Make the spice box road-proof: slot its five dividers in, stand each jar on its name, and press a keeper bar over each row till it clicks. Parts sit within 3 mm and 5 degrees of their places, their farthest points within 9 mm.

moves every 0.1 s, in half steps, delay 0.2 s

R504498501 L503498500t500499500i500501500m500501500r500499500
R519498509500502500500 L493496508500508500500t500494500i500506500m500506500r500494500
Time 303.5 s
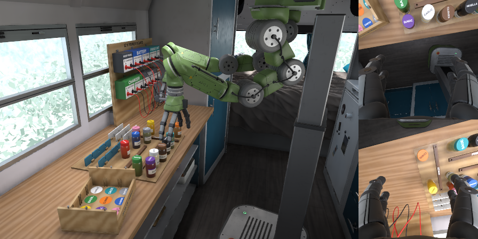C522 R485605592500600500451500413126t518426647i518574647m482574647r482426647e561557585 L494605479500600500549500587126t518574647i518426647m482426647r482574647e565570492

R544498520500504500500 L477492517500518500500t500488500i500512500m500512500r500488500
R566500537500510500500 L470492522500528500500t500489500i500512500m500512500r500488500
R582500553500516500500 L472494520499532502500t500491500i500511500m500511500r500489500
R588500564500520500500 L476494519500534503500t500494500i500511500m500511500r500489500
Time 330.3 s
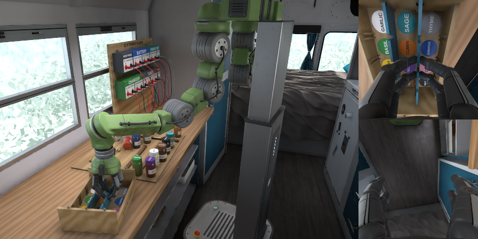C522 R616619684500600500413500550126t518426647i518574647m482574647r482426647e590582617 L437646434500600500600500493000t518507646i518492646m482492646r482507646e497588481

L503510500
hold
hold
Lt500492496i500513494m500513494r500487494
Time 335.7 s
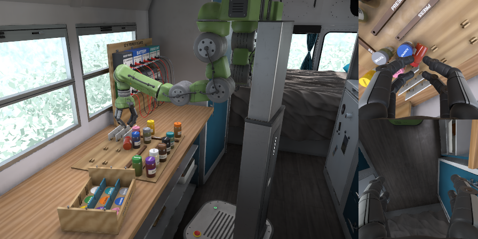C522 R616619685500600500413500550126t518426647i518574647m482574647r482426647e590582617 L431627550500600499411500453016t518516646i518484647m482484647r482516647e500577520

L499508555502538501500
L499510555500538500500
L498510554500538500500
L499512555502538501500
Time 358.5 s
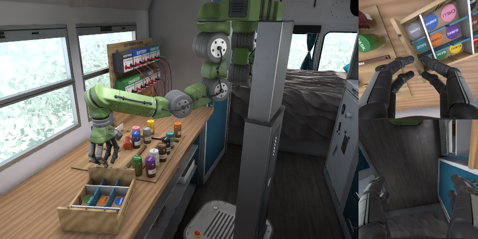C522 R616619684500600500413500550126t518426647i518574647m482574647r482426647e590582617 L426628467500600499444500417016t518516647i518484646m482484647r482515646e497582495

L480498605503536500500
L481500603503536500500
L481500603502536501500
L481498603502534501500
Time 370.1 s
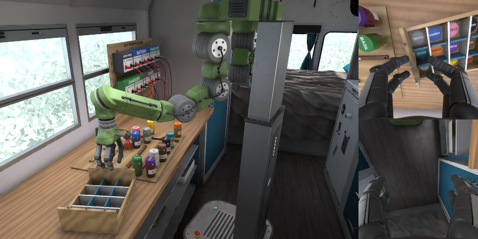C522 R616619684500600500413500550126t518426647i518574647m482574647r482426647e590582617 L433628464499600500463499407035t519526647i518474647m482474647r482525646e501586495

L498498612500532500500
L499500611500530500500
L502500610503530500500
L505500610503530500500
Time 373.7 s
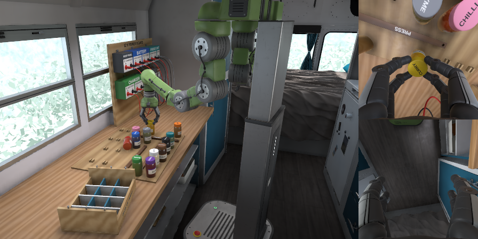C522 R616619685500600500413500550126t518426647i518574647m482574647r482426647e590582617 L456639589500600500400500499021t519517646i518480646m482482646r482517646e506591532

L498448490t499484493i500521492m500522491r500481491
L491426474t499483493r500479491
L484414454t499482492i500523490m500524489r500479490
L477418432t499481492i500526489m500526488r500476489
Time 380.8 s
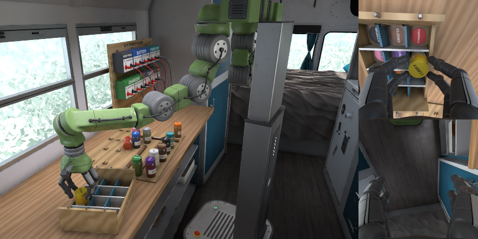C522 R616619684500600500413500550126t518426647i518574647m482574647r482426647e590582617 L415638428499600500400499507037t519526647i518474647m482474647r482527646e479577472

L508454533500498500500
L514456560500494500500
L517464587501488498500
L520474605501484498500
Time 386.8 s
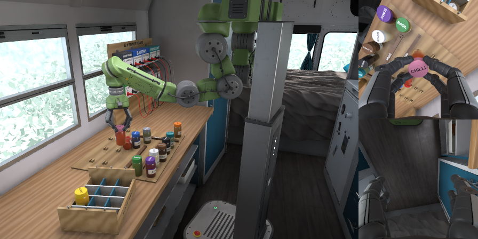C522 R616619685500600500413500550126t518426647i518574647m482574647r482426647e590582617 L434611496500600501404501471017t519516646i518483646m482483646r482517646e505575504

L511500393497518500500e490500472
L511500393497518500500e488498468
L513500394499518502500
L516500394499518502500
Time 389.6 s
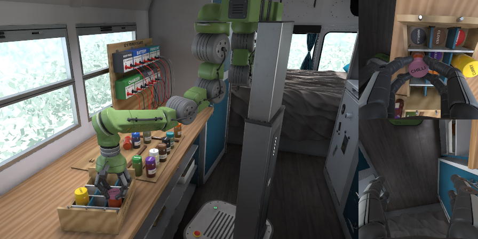C522 R616619684500600500413500550126t518426647i518574647m482574647r482426647e590582617 L443639426498600500400498507017t519516646i518483646m482483646r482517646e500584479

hold
hold
L503502500t499491496i500513495m500513495r500487495
Lt500501500i500501500m500501500r500500501
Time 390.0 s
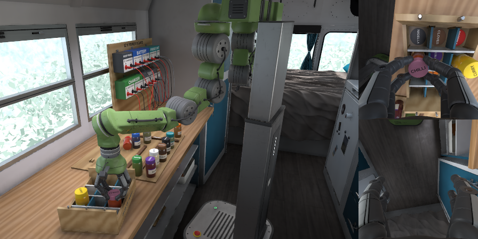C522 R616619684500600500413500550126t518426647i518574647m482574647r482426647e590582617 L443639426498600499400498507018t519517646i518483646m482483646r482518646e500584479

Li500499500m500499500r500501500
Lt500501500i500498500m500498500r500501500
Lt500501500i500498500m500498500r500501500
Lt500502500i500497500m500497500r500502500
Lt499507500i500493500m500493500r500507500
Lt499508500m500492500r500508500
Li500496500m500496500
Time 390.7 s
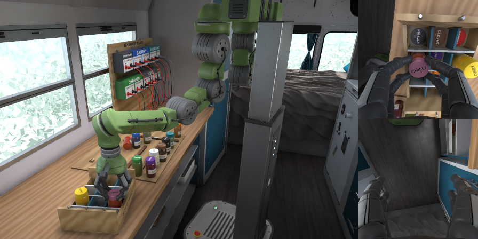C522 R616619684500600500413500550126t518426647i518574647m482574647r482426647e590582617 L443639426498600500400498507025t519520647i518479646m482480646r482521646e500584479

Lt500501500r500501500
L500488500
L500474500
L498460509
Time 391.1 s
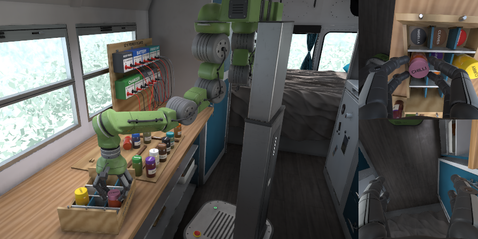C522 R616619684500600500413500550126t518426647i518574647m482574647r482426647e590582617 L443639426498600500400498507036t519527647i518474646m482474646r482527646e500584479

L495450527
L486448552e503478524
L478460579
L474472597
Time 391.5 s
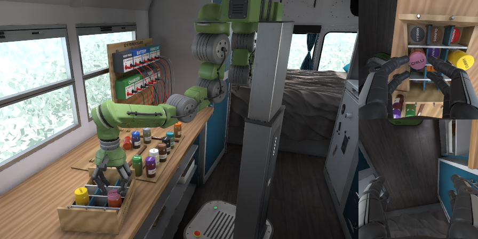C522 R616619684500600500413500550126t518426647i518574647m482574647r482426647e590582617 L442630430498600499400498507035t519526647i518474646m482474646r482526646e500580482

L473484604501500498500
L473488604
L476494604
L481498603
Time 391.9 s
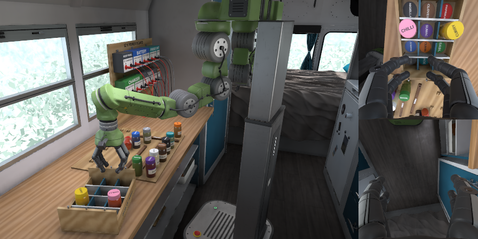C522 R616619685500600500413500550126t518426647i518574647m482574647r482426647e590582617 L436625451498600499400499507035t519526647i518474646m482474646r482526646e502580491

L484500606
L487498606
L492498607
L496500605
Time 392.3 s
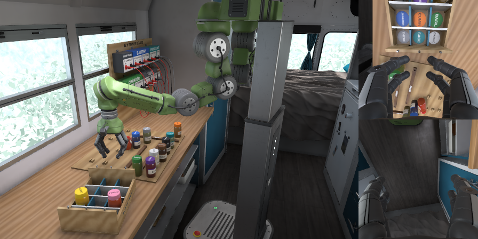C522 R616619684500600500413500550126t518426647i518574647m482574647r482426647e590582617 L432624474499600499400499507035t519526647i518474646m482474646r482526646e504582499

L500502606
L503502606
L506502606
L511504606503500497500
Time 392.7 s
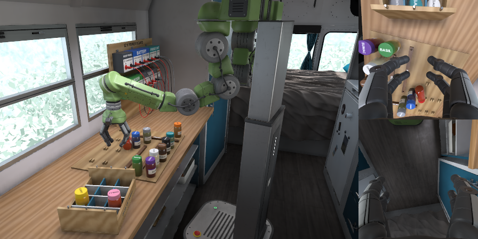C522 R616619685500600500413500550126t518426647i518574647m482574647r482426647e590582617 L431624498499600499400499507035t519526647i518474646m482474646r482526646e506583505

L515506604
L521508603
L525508602
L528514599
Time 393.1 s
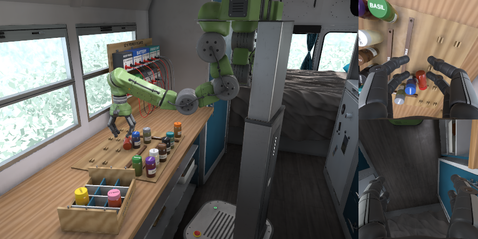C522 R616619685500600500413500550126t518426647i518574647m482574647r482426647e590582617 L434625522500600499400500507035t519526647i518474646m482474646r482526646e507585511

L530520593
L525526575
L517532547
L508526521
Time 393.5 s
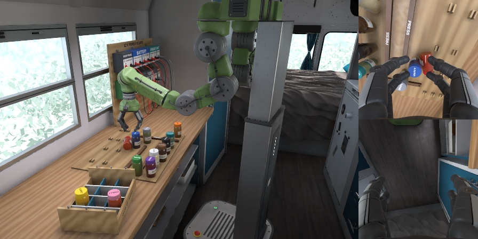C522 R616619685500600500413500550126t518426647i518574647m482574647r482426647e590582617 L440629543500600499400500507035t519526647i518474646m482474646r482526646e508589515

L503512505
hold
hold
hold
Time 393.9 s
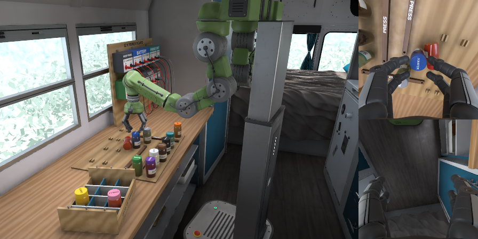C522 R616619685500600500413500550126t518426647i518574647m482574647r482426647e590582617 L441633548500600499400500507035t519526647i518474646m482474646r482526646e508591516

hold
L500500497
L498500496
hold
hold
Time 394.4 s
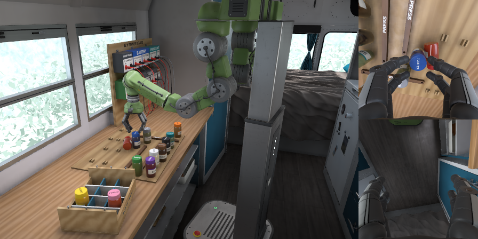C522 R616619685500600500413500550126t518426647i518574647m482574647r482426647e590582617 L441634548500600500400500507035t519526647i518474646m482474646r482526646e508591516

hold
L503516497t500495500i500504500m500504500r500496500
L504530498
L501528498502500501500t500495500i500504500m500504500r500496500
L501518498t500495500i500504500m500504500r500496500
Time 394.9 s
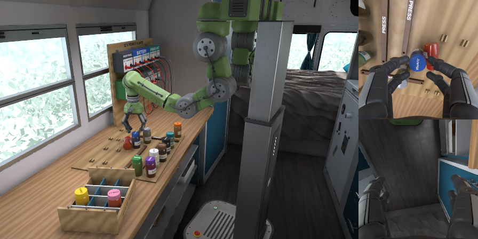C522 R616619685500600500413500550126t518426647i518574647m482574647r482426647e590582617 L441636548500600500400500507031t519523647i518476646m482476646r482524646e509593516

Lt500495500i500504500m500504500r500496500
L501502498t500495500i500504500m500504500r500496500
Lt500500499i500499500m500499500r500496500
Lt500501499r500495500
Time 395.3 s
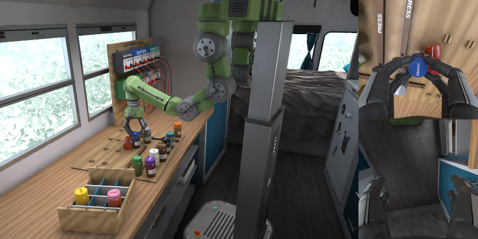C522 R616619685500600500413500550126t518426647i518574647m482574647r482426647e590582617 L441639548499600500400499507023t519518647i518480646m482480646r482520646e509594515

Lt500494498i500506498m500506498r500495498
L500496497t500487496i500517495m500516495r500487495
L501476496t500485495i500520493m500520493r500482492
L501448496i500519493
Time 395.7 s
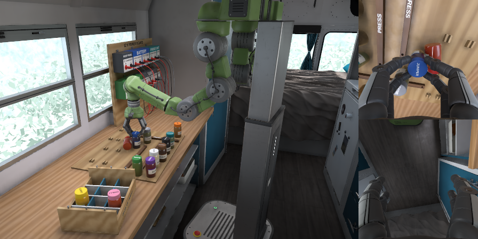C522 R616619685500600500413500550126t518426647i518574647m482574647r482426647e590582617 L441639548499600500400499507021t519517646i518480646m482480646r482518646e509594515

L499420489
L496404478t499486495i500519493m500519493r500482493
L487406457t499485493i500522491m500521491r500480491
L480422435t499483493i500524490m500524490r500478490
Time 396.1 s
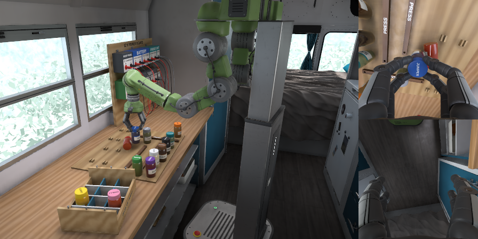C522 R616619685500600500413500550126t518426647i518574647m482574647r482426647e590582617 L441627546499600500400499507018t519516646i518482646m482482646r482516646e508586515

L474452414t499482492i500525489m500525489r500477489
L472480398
L473496391
L478500391
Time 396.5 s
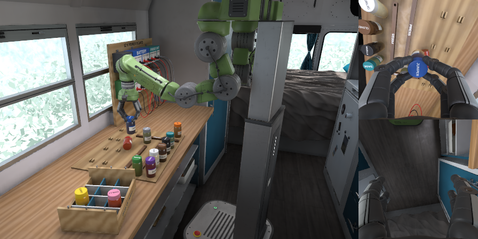C522 R616619685500600499413500550126t518426647i518574647m482574647r482426647e590582617 L436613531499600501400499507017t519515646i518482646m482482646r482516645e506577511

L484498391
L490498390e490504475
L495500390
L501500389
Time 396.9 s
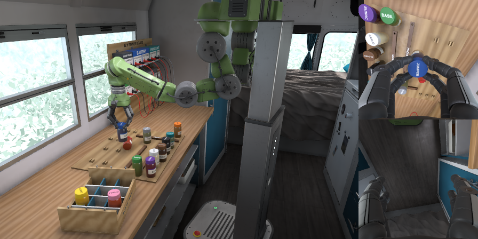C522 R616619685500600500413500550126t518426647i518574647m482574647r482426647e590582617 L432613508500600501400500507017t519515646i518482646m482482646r482516645e504576506

L507498389
L511500390
L515500391
L521500391
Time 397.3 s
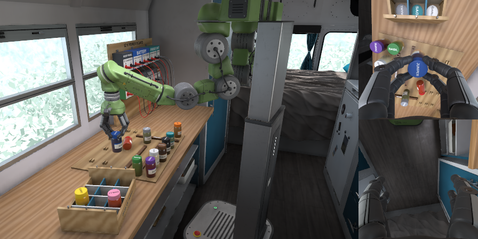C522 R616619685500600500413500550126t518426647i518574647m482574647r482426647e590582617 L432613484499600501400499507017t519515646i518482646m482482646r482516645e503575499

L527500393
L531500397
L534502400
L535504406
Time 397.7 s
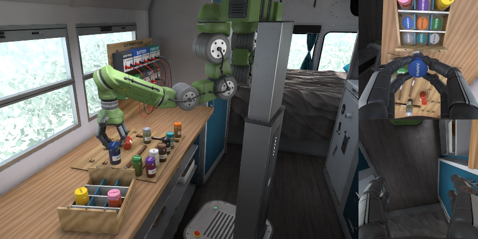C522 R616619684500600500413500550126t518426647i518574647m482574647r482426647e590582617 L437614460499600501400499507017t519515646i518482646m482482646r482516645e503574492

L528504426r500478490
L521504449
L512502474
hold
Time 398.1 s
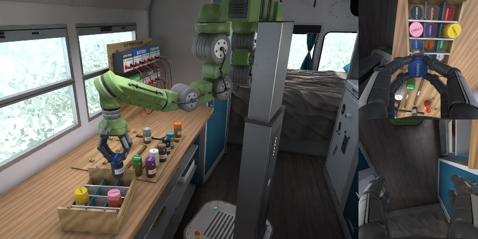C522 R616619684500600500413500550126t518426647i518574647m482574647r482426647e590582617 L443615442499600501400499507017t519515646i518482646m482482646r482516645e502573486

L500498500
hold
L500502500
L500516500498500499500
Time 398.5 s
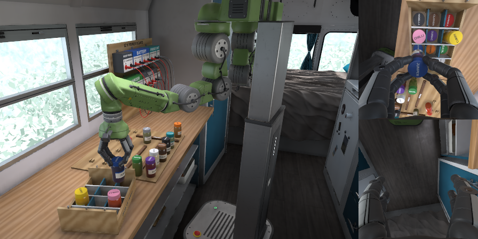C522 R616619684500600500413500550126t518426647i518574647m482574647r482426647e590582617 L444615440499600500400499507017t519515646i518482646m482482646r482516645e502573486

L499536502
L500558503
L502572501
L501570498
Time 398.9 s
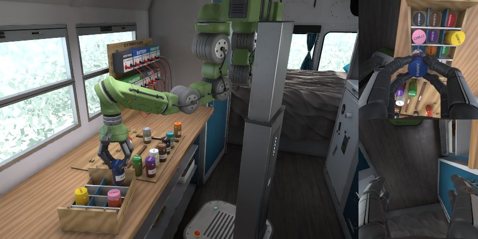C522 R616619684500600500413500550126t518426647i518574647m482574647r482426647e590582617 L444621440500600500400500507017t519515646i518482646m482482646r482516645e503578486

L501560498
L503546500
L502530501
L500516500t499482491i501525488m501524489r501478491
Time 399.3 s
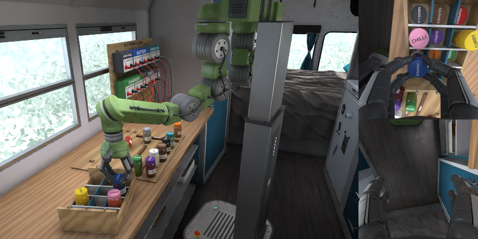C522 R616619684500600500413500550126t518426647i518574647m482574647r482426647e590582617 L444636440500600500400500507017t519515646i518482646m482482646r482516645e504585487

L503510500
hold
L503502500
hold
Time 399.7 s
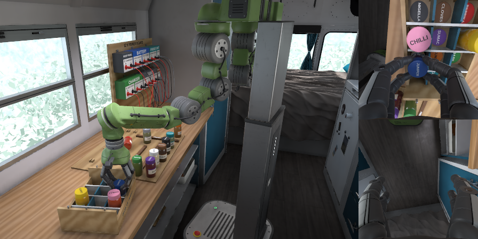C522 R616619684500600500413500550126t518426647i518574647m482574647r482426647e590582617 L444639440500600500400500507017t519515646i518482646m482482646r482516646e504586487

hold
Lt499490496i500513495m500513495r500489496
Lt500499500i500501500m500501500r500499500
Lt500501500i500499500m500499500r500501500
Lt500501500i500499500m500499500r500501500
Lt500502500i500498500m500498500r500501500
Lt500502500i500498500m500497500r500502500
Lt499510500i500491500m500490500r500510500
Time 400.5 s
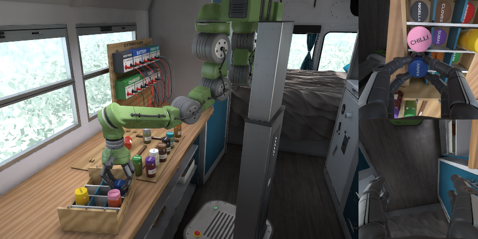C522 R616619685500600500413500550126t518426647i518574647m482574647r482426647e590582617 L444639440500600500400500507022t519518646i518480646m482480646r482518646e504586487

Lt499518500i500483500m500484500r500517500
Li500486500m500487500r500517500
Lt500508500i500492500m500493500r500509500
Li500498500
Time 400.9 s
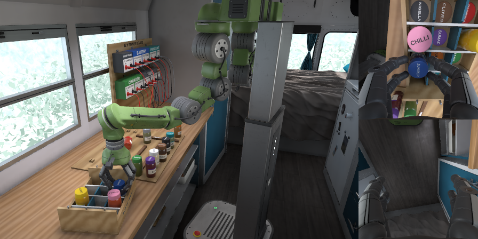C522 R616619684500600500413500550126t518426647i518574647m482574647r482426647e590582617 L444639440500600500400500507051t519534647i518467646m482467646r482532646e504587487

hold
L500490500
L500476500
L492462509
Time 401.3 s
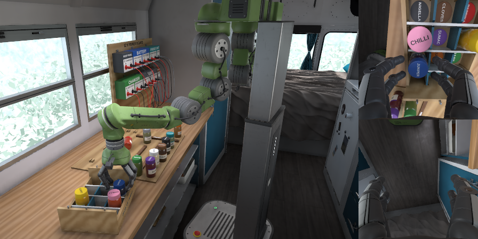C522 R616619684500600500413500550126t518426647i518574647m482574647r482426647e590582617 L444639440500600500400500507054t519535646i518465646m482465646r482535646e504586487

L478454526497500500500
L458460548493498499500
L441472571487496499500
L435484587483496501500
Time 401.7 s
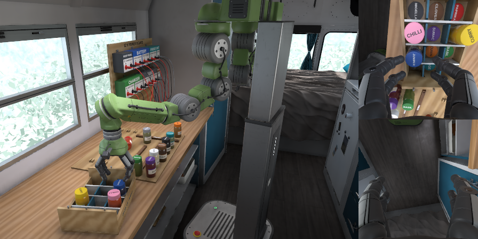C522 R616619684500600500413500550126t518426647i518574647m482574647r482426647e590582617 L439630446500600497400500506054t519535646i518465646m482465646r482535646e502583489

L438494595483496501500
L450498600483494501500
L462500605482494503500
L472500608482494503500
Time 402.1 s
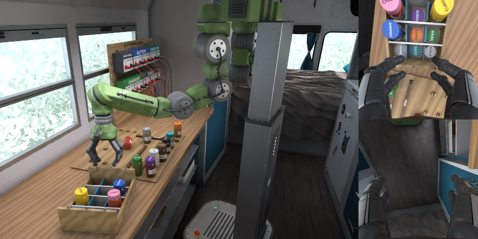C522 R616619685500600500413500550126t518426647i518574647m482574647r482426647e590582617 L426628466500599484400501502054t519535646i518465646m482465646r482535646e497584497

L481500610482494500500
L489500613482494500500
L495502612482494500500
L503504612482496500500
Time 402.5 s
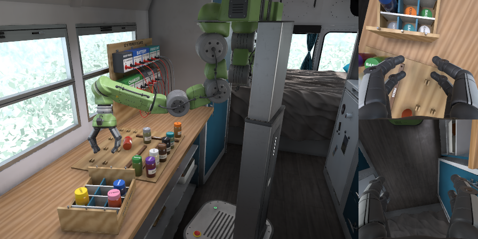C522 R616619685500600500413500550126t518426647i518574647m482574647r482426647e590582617 L421628490501595469400500498054t519535646i518465646m482465646r482535646e496585507

L507504610482496500500
L513506610483494498500
L516508609483494498500
L519512609483494498500
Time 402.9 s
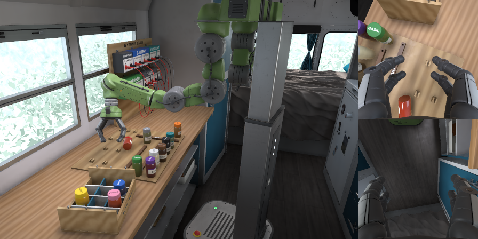C522 R616619685500600500413500550126t518426647i518574647m482574647r482426647e590582617 L422629514503589455400500494054t519535646i518465646m482465646r482535646e493583518

L523514608483494498500
L525522605483494498500
L525532596486496498500
L522538575491498498500
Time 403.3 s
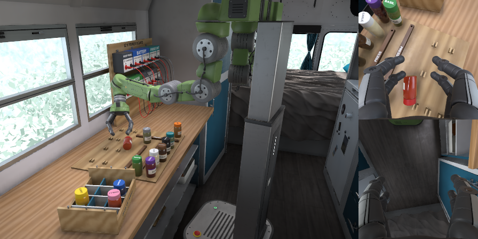C522 R616619685500600500413500550126t518426647i518574647m482574647r482426647e590582617 L427633538506582442401500489054t519535646i518465646m482465646r482535646e488579532

L514542544497498500500
L507534517
L503516503
hold
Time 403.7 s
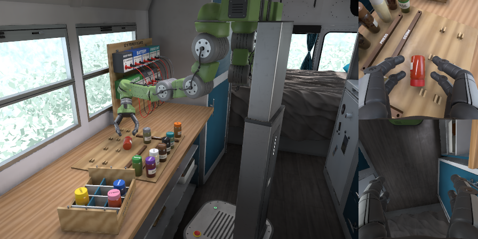C522 R616619685500600499413500550126t518426647i518574647m482574647r482426647e590582617 L430641550508578438401500487054t519535646i518465646m482465646r482535646e485581541

Le493478502
hold
L500500497
hold
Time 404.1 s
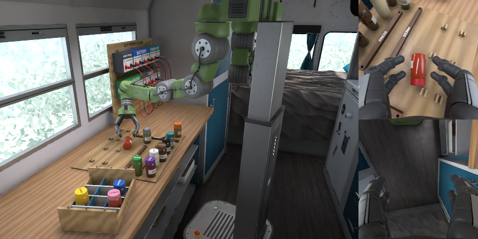C522 R616619685500600500413500550126t518426647i518574647m482574647r482426647e590582617 L430641550508579439401500488054t519535646i518465646m482465646r482535646e485580541

L500512497
L500534500
Re500502500 L499546502e489506509
L499546502
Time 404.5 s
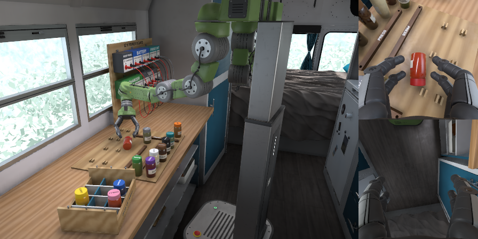C522 R616619685500600500413500550126t518426647i518574647m482574647r482426647e590582617 L430645550508579439401500487054t519535646i518465646m482465646r482535646e485582541

L500534500
L501516498
hold
hold
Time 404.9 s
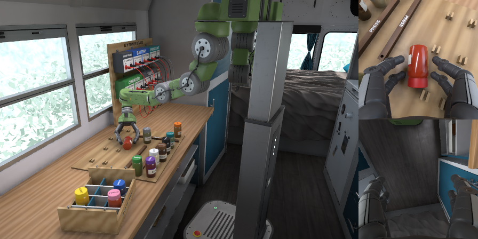C522 R616619685500600500413500550126t518426647i518574647m482574647r482426647e590582617 L430652551508579439401500488054t519535646i518465646m482465646r482535646e483583542

hold
hold
L500500497t500495500i500505500m500504500r500495500
hold
L501498496t500495500m500504500
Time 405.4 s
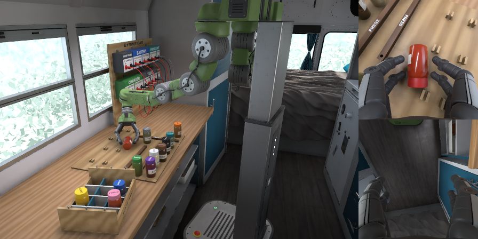C522 R616619685500600500413500550126t518426647i518574647m482574647r482426647e590582617 L430652551508579439401500488054t519535646i518465646m482465646r482535646e483583542

Lt500495500i500505500m500504500r500496500
Lt500495500m500504500r500496500
Lt500495500i500504500m500504500r500496500
Lt500495500i500504500m500504500r500496500
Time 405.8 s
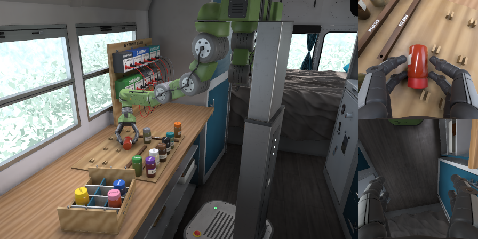C522 R616619685500600500413500550126t518426647i518574647m482574647r482426647e590582617 L430652550508579439401500488042t519528647i518470646m482470646r482530646e484583542

Lt500495500i500504500m500504500r500496500
Lt499500500i500504500m500499500r500496500
L501496498t500495498i500507498m500507498r500493498
L500474497t500486495i500519494m500520494r500481494
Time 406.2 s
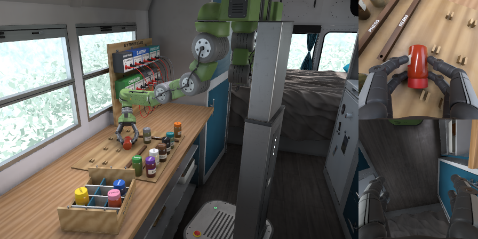C522 R616619685500600500413500550126t518426647i518574647m482574647r482426647e590582617 L430652550508579439401500488035t519524647i518473647m482472646r482527646e483583542

L500450497501500498500t500478491i500530488m500532488r500471488
L504438493506502500500t500480492i500528488m500534486r500468486
L506440490513506501500t500491496i500517493m500531487
L508462488521510500500t500495498i500514494r500468487
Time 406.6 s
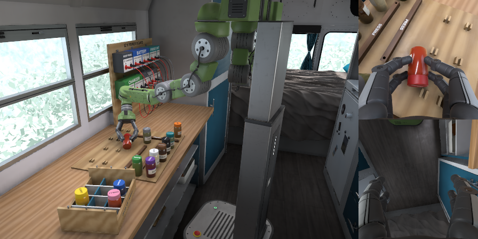C522 R616619685500600499413500550126t518426647i518574647m482574647r482426647e590582617 L430645550508580440401500488007t519511642i518487643m482475646r482526646e485580540

L506482490528516501500i500512495
L504494490533518502500
L502496491534516501500
L502496491533516499500
